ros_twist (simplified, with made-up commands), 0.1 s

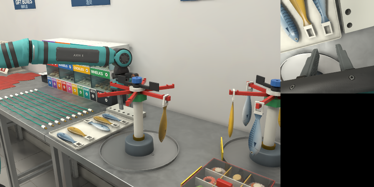R 673 -18 105, 2 -7 -100, 95 32 -1, 37. Base. Camera 239 -1063 528, 42 85 -31, 89 -45 -3

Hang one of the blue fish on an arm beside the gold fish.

twist: {linear: {x: 0.008, y: 0.008, z: -0.096}, angular: {x: 0.08, y: -0.01, z: 0.02}}
gripper: {position: 0.037}
cmd_vel: {linear: {x: 0.000, y: 0.000}, angular: {z: 0.00}}
